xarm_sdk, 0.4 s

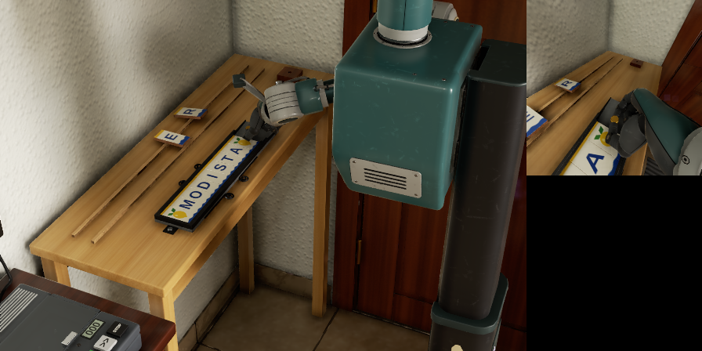R 486 -424 20, 51 4 -86, 13 -99 3, 2, tips 18 34 105, 19 57 107, 6 45 63, -10 43 56, -22 42 51. Base. Camera -217 1095 1082, 33 -75 -58, -92 -39 -2
arm.set_servo_cartesian([486.2, -424.4, 20.0, 178.0, -30.5, 8.6])
arm.set_gripper_position(21)
arm.move_thumb(18.0, 33.7, 105.4)
arm.move_index(18.5, 57.4, 106.8)
arm.move_middle(6.3, 44.7, 62.9)
arm.move_ring(-9.9, 42.8, 56.2)
arm.move_little(-22.0, 42.3, 50.9)
base.move(0.0, 0.0, 0.0)

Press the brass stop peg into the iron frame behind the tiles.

arm.set_servo_cartesian([485.5, -425.9, 19.4, 178.3, -30.0, 8.4])
arm.set_gripper_position(0)
arm.move_thumb(18.8, 46.1, 99.9)
arm.move_index(21.2, 43.9, 99.9)
arm.move_ring(-10.1, 42.6, 56.1)
arm.move_little(-21.6, 42.3, 50.8)
base.move(0.0, -0.2, 0.0)
